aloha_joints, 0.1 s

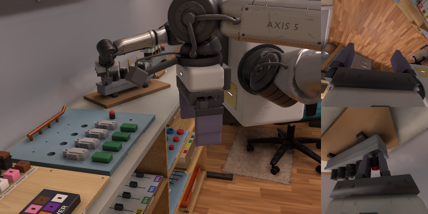R joints 61 84 -68 100 -122 86 -82, 443 -623 1011, 10 -46 -88, 98 20 0, 22. L joints 31 114 -10 128 120 -95 30, 284 439 1238, 0 0 -100, 0 -100 0, 94. Torso joints 529. Base. Camera 417 944 1476, -13 -92 -37, -99 16 -5
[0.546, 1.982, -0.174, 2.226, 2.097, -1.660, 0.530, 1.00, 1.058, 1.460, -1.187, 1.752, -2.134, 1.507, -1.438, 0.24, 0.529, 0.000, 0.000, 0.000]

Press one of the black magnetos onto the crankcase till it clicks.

[0.548, 1.983, -0.175, 2.223, 2.097, -1.662, 0.527, 1.00, 1.059, 1.444, -1.186, 1.741, -2.119, 1.524, -1.416, 0.00, 0.529, 0.000, 0.000, 0.000]
